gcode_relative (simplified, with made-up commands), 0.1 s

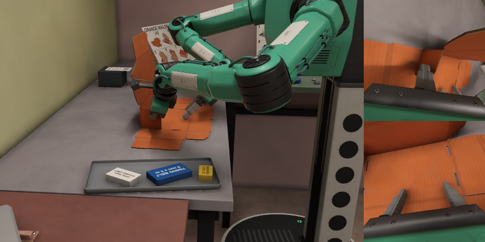R 426 -35 18, 67 -8 -74, -12 -99 0, 80. L 539 137 60, 28 -58 -76, -11 -81 58, 0. Base. Camera 458 1380 465, -1 -95 -32, -100 1 1

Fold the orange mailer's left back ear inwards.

T2 G91 G1 X-2.2 Y-10.5 Z-0.9 A3.7 B-1.0 C0.4 S0.1
